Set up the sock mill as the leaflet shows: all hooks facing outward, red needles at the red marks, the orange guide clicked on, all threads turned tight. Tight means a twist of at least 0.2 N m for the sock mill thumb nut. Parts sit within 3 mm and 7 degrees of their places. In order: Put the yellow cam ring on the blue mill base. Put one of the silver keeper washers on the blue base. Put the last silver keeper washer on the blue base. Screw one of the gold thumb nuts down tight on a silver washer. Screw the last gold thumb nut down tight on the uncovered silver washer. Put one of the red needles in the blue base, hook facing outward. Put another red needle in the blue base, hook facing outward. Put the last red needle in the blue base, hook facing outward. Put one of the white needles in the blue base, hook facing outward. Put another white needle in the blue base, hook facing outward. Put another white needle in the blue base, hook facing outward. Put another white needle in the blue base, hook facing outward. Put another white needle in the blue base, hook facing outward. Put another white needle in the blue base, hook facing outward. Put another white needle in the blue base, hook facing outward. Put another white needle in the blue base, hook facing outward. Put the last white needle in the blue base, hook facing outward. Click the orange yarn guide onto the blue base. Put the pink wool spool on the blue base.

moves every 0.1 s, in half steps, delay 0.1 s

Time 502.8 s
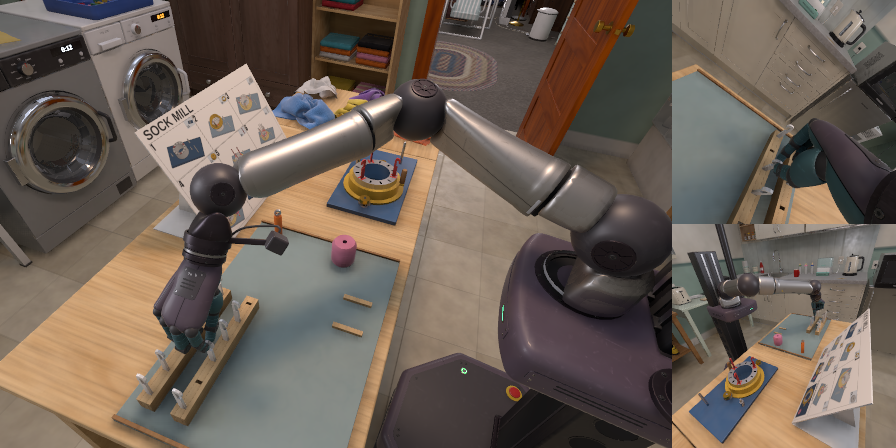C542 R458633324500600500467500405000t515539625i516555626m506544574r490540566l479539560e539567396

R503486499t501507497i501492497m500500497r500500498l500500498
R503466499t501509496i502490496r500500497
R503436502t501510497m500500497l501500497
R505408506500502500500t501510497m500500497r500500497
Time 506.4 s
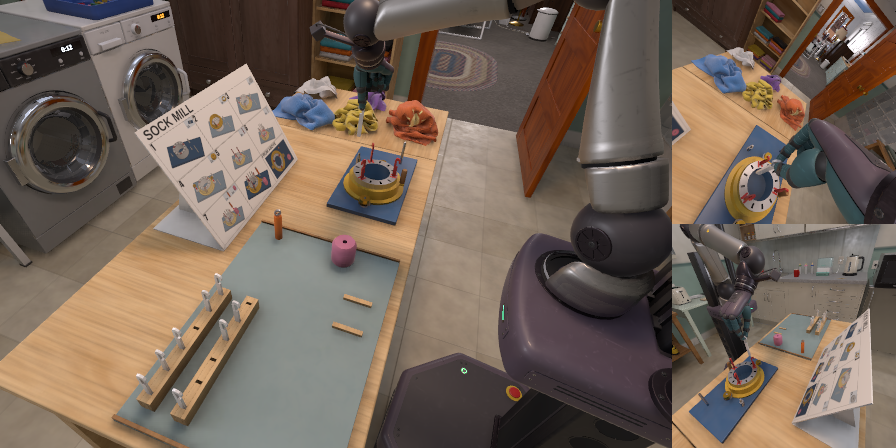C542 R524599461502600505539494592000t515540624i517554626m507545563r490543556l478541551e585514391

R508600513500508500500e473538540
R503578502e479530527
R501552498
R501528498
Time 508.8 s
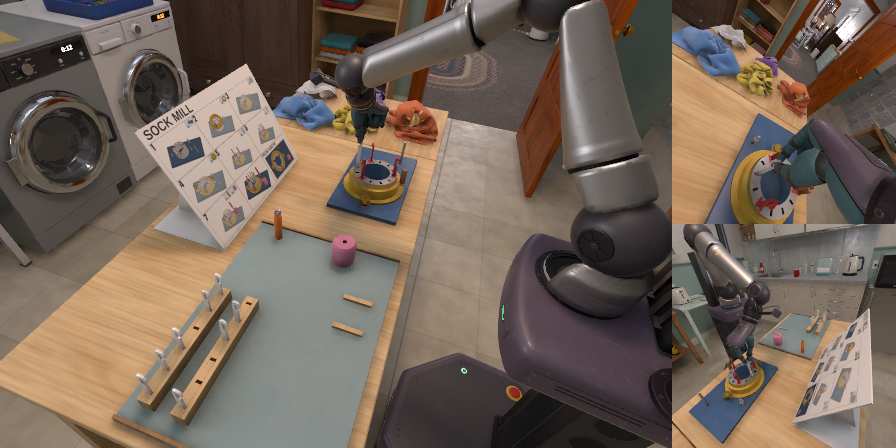C542 R525617463503600506546493589000t515540624i517554626m507545563r490543556l478541551e579521397

hold
hold
hold
hold
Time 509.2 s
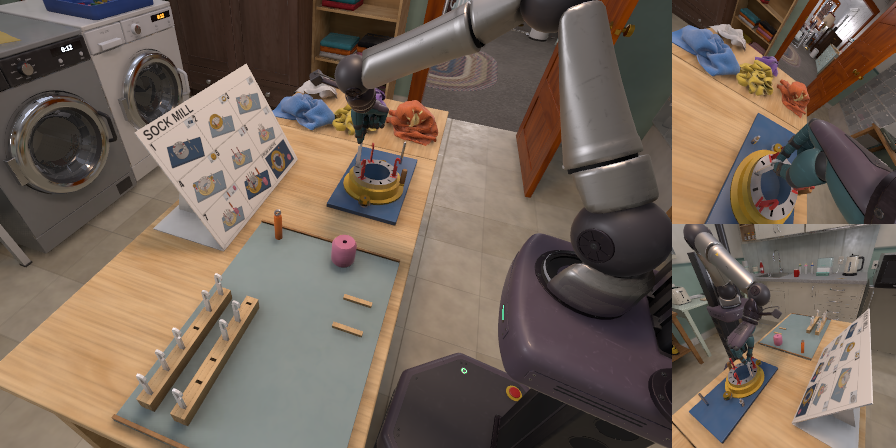C542 R525617463503600506546493589000t516540624i517554626m507545563r490543556l478541551e579521397

R499500497
R499502497
R501506498
R501508498
R501510498
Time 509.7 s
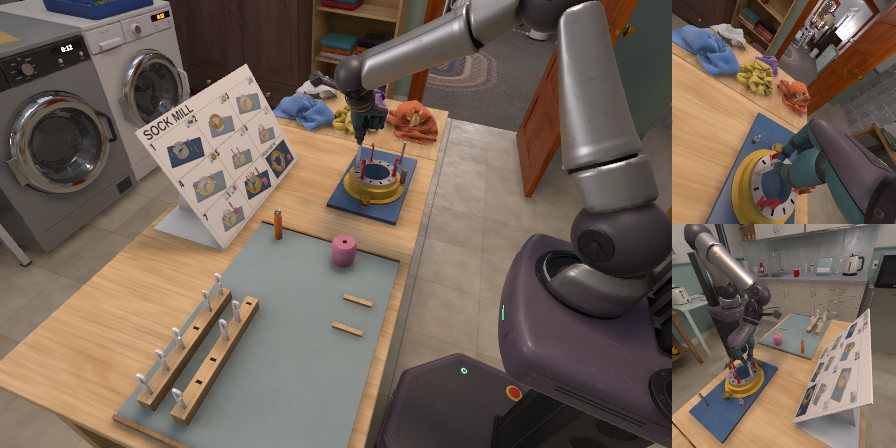C542 R525618463504600506546493589000t516540624i517554626m507545563r490543556l478541551e579522398

R501512498
R501512498
R501514498
R501514498
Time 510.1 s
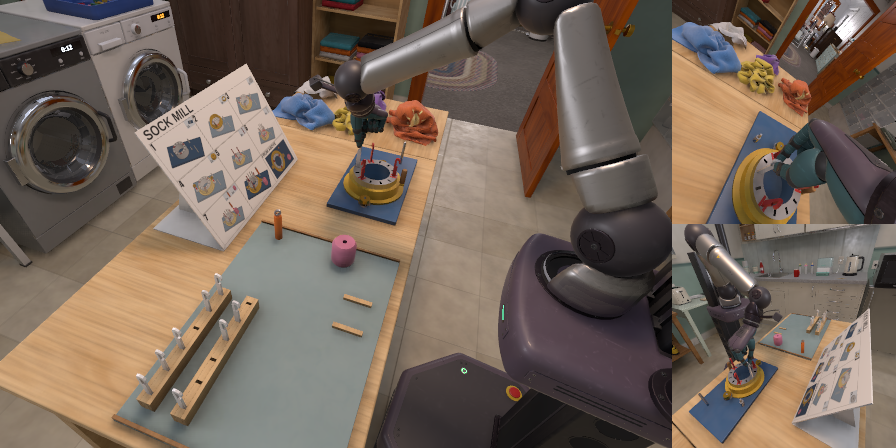C542 R525621462504600506546493589000t516540624i517554626m507545563r490543556l478541551e578523398

R503514499
R503512499
R503512499
R501512498
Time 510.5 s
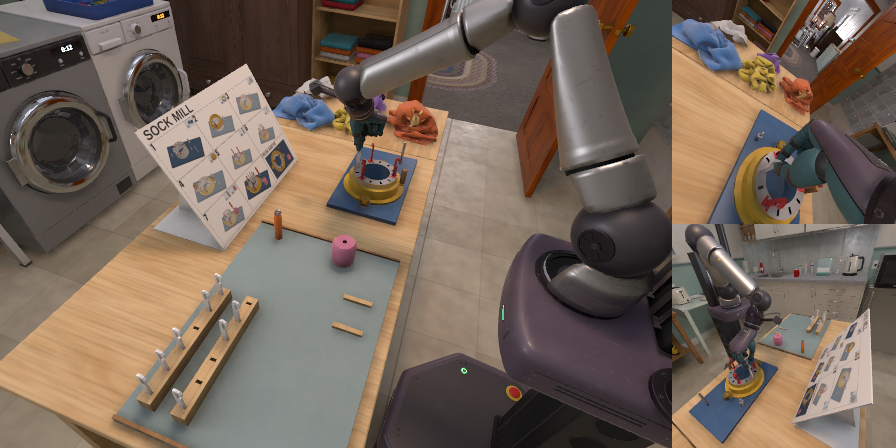C542 R525623462503600506546493589000t516540624i517554626m507545563r490543556l478541551e577524399

R500512500
R500510500
R503506499
hold
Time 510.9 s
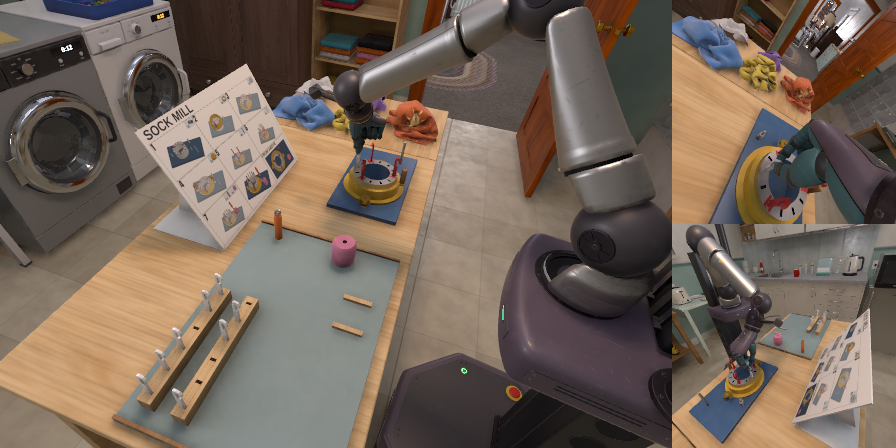C542 R525625463504600506546493589000t516540624i517554626m507545563r490543556l478541551e577525399

R501500498
hold
hold
R501498498t501508497i501491497
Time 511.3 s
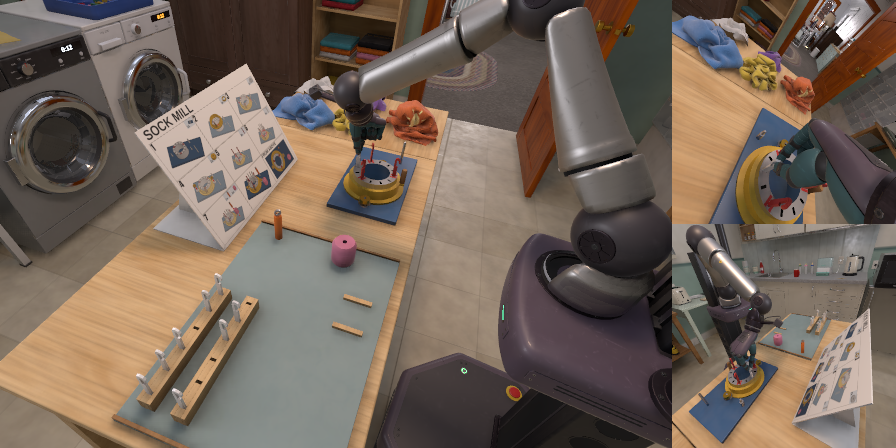C542 R525625463504600506546493589000t516540624i517554626m507545563r490543556l478541551e576525399

Rt500503499i500496499
R503496499t500499500i500501500
R503492499t500497500i500503500
R501472498t501496500i500505500e511492498
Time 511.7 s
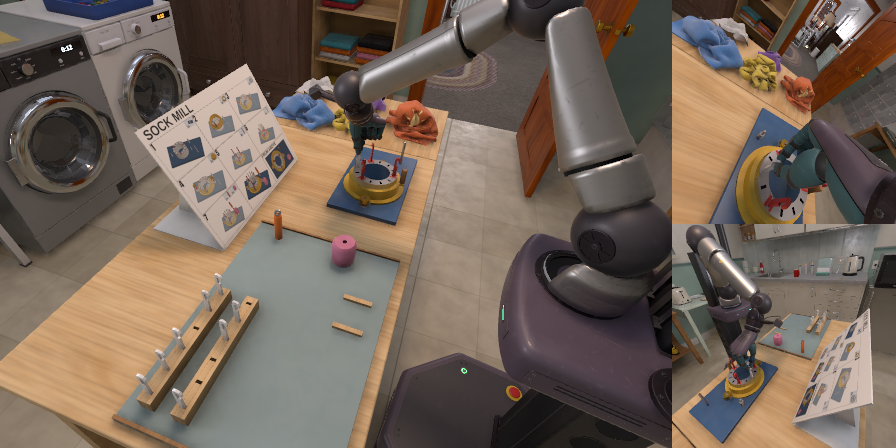C542 R525625463503600506546493589000t515538625i516555626m507545563r490543556l478541551e577524399

R501450496t500494500i499507500m500499504r500499502l500500502
R492434483500498500500t500496500i499505500r500498506l500499503
R480432465500494500500m500499508r500499505l501498506
R459440429500482500500m500500505r500499503l501498505
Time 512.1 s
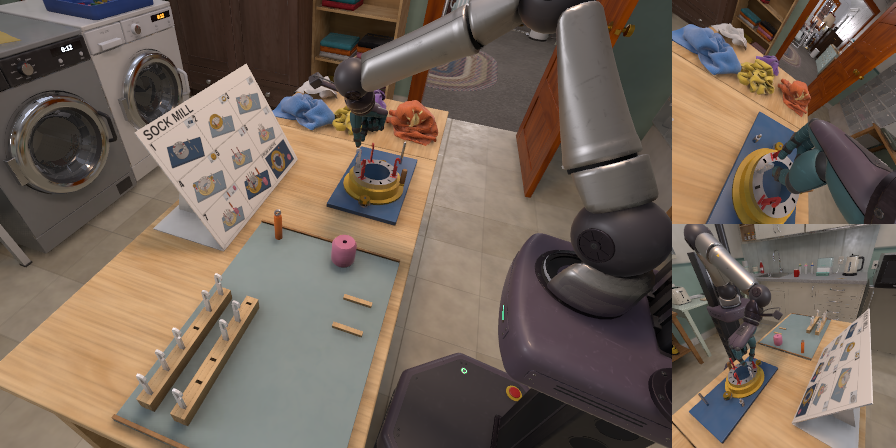C542 R523616460503600506545494589005t515533624i516561626m507544567r490541561l478540554e579520396

R443452398500466500500m500501504r500500502l500500503e509462455
R434466380500446500500m500500502r500500502l500500502
R434478377497430501500m499500502r500500502l500500502
R434486380497418501500r500500502
